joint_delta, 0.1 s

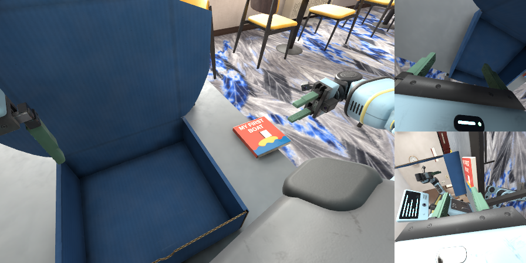R joints 29 70 7 60 149 -109 -12, 383 -543 59, 17 97 -15, -2 -14 -99, 51. L joints 143 24 -87 101 -71 97 -102, 469 71 202, 0 0 -100, 0 -100 0, 110. Torso joints 302. Base. Head -37 46. Camera 210 -48 424, 56 -42 -72, -61 -80 0

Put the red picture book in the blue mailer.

R555452460450483473476500
